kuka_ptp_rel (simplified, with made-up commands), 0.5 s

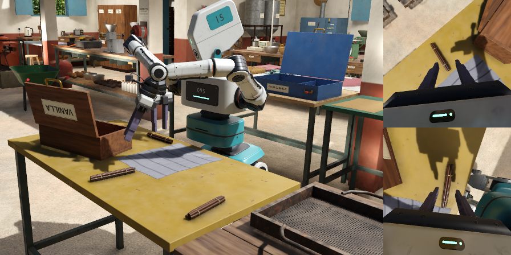R joints -38 145 58 133 125 -66 -11, 290 -132 862, 0 0 -100, -100 0 0, 54. L joints 124 17 -126 63 -49 61 -2, 651 91 949, 35 -26 -90, -59 -80 0, 54. Torso joints 203. Base. Camera 1539 1243 1379, -70 -66 -27, -69 73 2

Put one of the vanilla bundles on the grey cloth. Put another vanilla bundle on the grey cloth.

R: PTP_REL {A1 0.06, A2 0.01, A3 0.08, A4 -0.07, A5 0.13, A6 -0.11, A7 -0.05}
L: PTP_REL {A1 -3.38, A2 -2.95, A3 -0.71, A4 2.61, A5 -15.24, A6 -6.50, A7 30.32}
